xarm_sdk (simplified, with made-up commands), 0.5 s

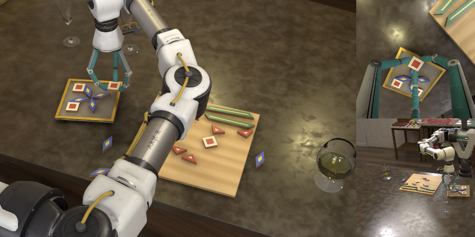R 652 84 876, -1 0 -100, -96 -29 1, 33, tips 0 -21 199, 21 10 199, -20 10 199. Base. Camera -238 -502 1820, 64 28 -72, 40 -92 0
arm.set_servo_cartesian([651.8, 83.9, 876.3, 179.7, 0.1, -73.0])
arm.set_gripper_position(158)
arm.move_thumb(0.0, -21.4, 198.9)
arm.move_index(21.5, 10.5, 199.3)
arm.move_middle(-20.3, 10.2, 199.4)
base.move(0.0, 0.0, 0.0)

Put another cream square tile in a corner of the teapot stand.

arm.set_servo_cartesian([661.2, 115.7, 865.0, 180.1, 0.1, -71.3])
arm.set_gripper_position(86)
arm.move_thumb(0.0, -20.7, 198.8)
arm.move_index(16.6, 9.3, 198.0)
arm.move_middle(-15.2, 8.8, 198.1)
base.move(-0.1, 0.0, 0.0)
